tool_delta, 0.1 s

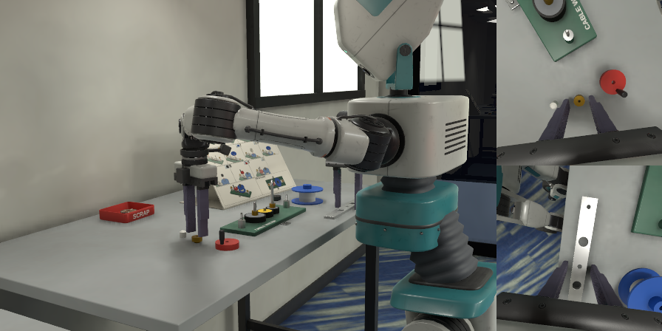R 300 382 1649, 0 100 0, -86 0 51, 52. L -135 361 1316, 0 100 0, 61 0 -79, 45. Base. Camera 394, 0 15 99, 100 2 0

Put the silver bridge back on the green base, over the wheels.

R500500500500500500460
